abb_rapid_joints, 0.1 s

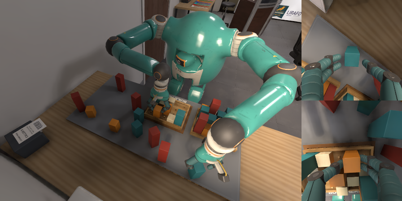R joints 105 43 -72 102 -93 90 -11, 466 -29 842, 0 -1 -100, 5 -100 1, 33, tips 0 -25 145, 12 25 146, -12 25 146. L joints 115 52 -89 57 -76 84 -23, 654 235 876, -1 0 -100, 62 -79 -1, 50, tips 0 34 145, 12 -33 147, -12 -33 147. Torso joints 394. Base. Camera 900 151 1406, -61 -31 -73, -48 88 2
T_ROB_R: MoveAbsJ [105.3,42.8,-72.1,102.3,-93.3,90.4,-10.7], vmax, fine, tool0;
T_ROB_R: g_MoveTo 33.3;
T_ROB_R: Set_thumb [0.0,-25.4,145.1];
T_ROB_R: Set_index [11.5,25.1,146.4];
T_ROB_R: Set_middle [-11.5,25.1,146.4];
T_ROB_L: MoveAbsJ [115.1,52.3,-89.4,57.4,-76.2,84.0,-23.0], vmax, fine, tool0;
T_ROB_L: g_MoveTo 50.2;
T_ROB_L: Set_thumb [0.0,34.0,145.3];
T_ROB_L: Set_index [11.5,-33.3,146.6];
T_ROB_L: Set_middle [-11.5,-33.4,146.6];
Set_torso [394.0];
Set_base [0.0,0.0,0.0];

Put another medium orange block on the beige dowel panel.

T_ROB_R: MoveAbsJ [105.4,42.8,-72.1,102.5,-93.2,90.5,-11.0], vmax, fine, tool0;
T_ROB_R: g_MoveTo 36.2;
T_ROB_R: Set_thumb [0.0,-26.9,145.1];
T_ROB_R: Set_index [11.5,27.6,146.4];
T_ROB_R: Set_middle [-11.5,27.7,146.4];
T_ROB_L: MoveAbsJ [113.8,51.7,-89.6,57.0,-76.8,82.9,-23.5], vmax, fine, tool0;
T_ROB_L: g_MoveTo 41.7;
T_ROB_L: Set_thumb [0.0,29.1,145.3];
T_ROB_L: Set_index [11.5,-28.4,146.6];
T_ROB_L: Set_middle [-11.5,-28.5,146.6];
